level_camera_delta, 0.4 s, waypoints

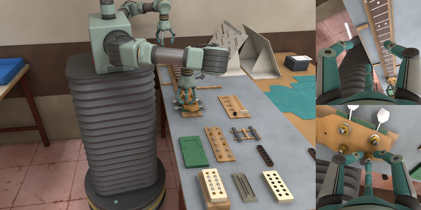R 130 648 1031, 1 100 0, -10 0 -99, 28, tips 0 -22 146, 19 11 146, -18 11 146. L 33 522 1559, 1 100 0, 96 -1 27, 81, tips 0 49 147, 42 -24 146, -42 -25 147. Base. Camera 709, -1 55 84, 100 2 0

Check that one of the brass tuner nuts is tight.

R500508500500534500495t500504500i497499500m503498500 L500500500500500500501t500500500i500500500m500500500 B500500500
